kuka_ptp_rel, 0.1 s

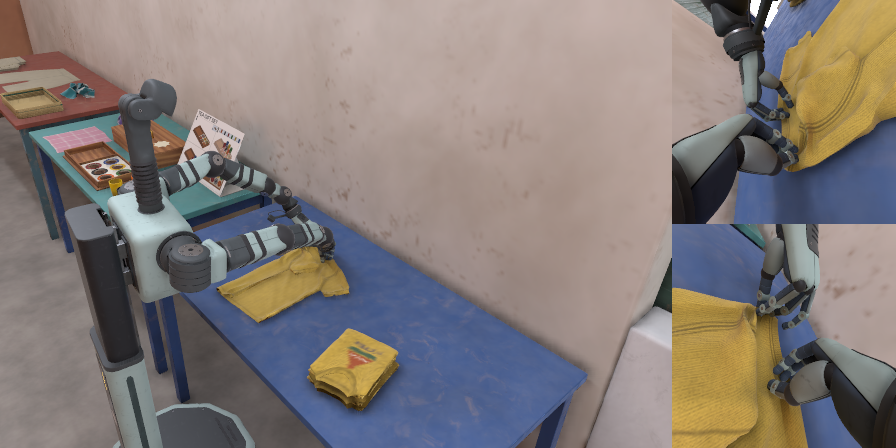R joints 84 -10 42 33 11 -19 -54, 651 81 13, 0 11 -99, 73 68 8, 8, tips 13 31 103, 17 51 105, 3 51 105, -11 47 103. L joints 97 24 35 58 -2 -33 -88, 637 181 34, 9 1 -100, -41 91 -3, 0, tips 12 -35 104, 19 -42 106, 3 -40 106, -11 -77 102. Torso joints 734. Base. Camera -253 -1327 1151, 48 71 -51, 83 -55 2

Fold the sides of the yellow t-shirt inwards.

R: GRIP(9.6)
L: PTP_REL {A1 -0.48, A2 -0.25, A3 -0.05, A4 -1.43, A5 -0.52, A6 -1.83, A7 -0.49}
